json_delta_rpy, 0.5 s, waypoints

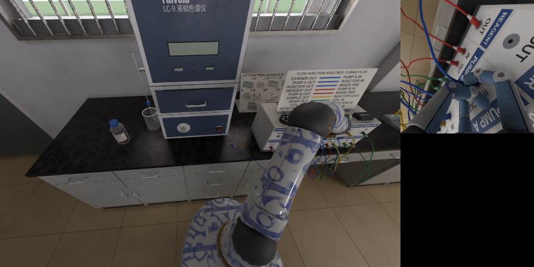R 487 -430 143, 47 -2 -88, 88 -3 47, 14, tips 0 28 101, 7 -3 126, -9 -3 126. Base. Head -5 47. Camera 19 144 746, 68 -6 -73, -9 -100 0

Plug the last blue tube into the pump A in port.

{"arm": {"position": {"x": -4.7, "y": 0.5, "z": 0.3}, "rotation": {"roll": 0.0, "pitch": 0.2, "yaw": 0.0}, "grip": 0.09, "thumb": {"thumb_x": 0.0, "thumb_y": 0.3, "thumb_z": 0.6}, "index": {"index_x": -14.6, "index_y": 1.7, "index_z": -9.3}, "middle": {"middle_x": 15.5, "middle_y": 2.5, "middle_z": -9.1}}}
